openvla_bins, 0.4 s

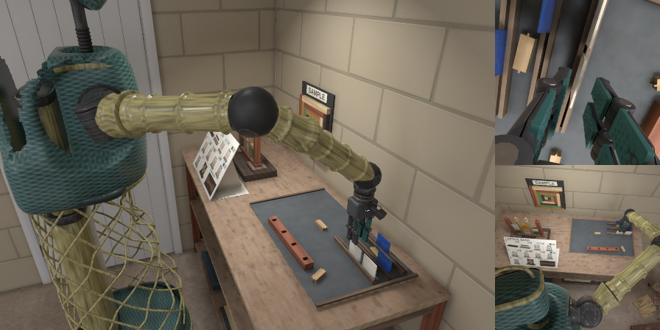R 374 239 1191, 2 89 45, -95 16 -28, 26. Base. Camera 1670, -2 -90 -44

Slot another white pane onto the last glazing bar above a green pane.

128 151 140 128 128 128 59 128 128 128
